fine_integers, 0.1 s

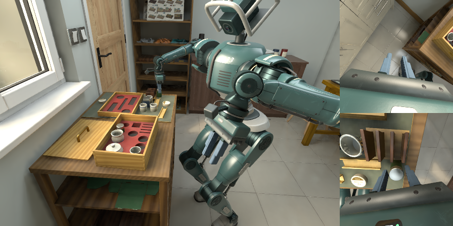R 229 -514 61, 0 0 -100, -19 -98 0, 46. L 387 378 232, 34 0 -94, -1 -100 -1, 26. Base. Camera 638 694 578, -33 -81 -49, -93 37 1
22939,-51374,6140,-31278,2933,19,4618,38697,37757,23192,-30888,128,-5448,2639,0,0,0

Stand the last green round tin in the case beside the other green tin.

22923,-51364,6168,-31274,2938,4,2618,38684,37766,23173,-30888,125,-5439,2639,-10,-4,2
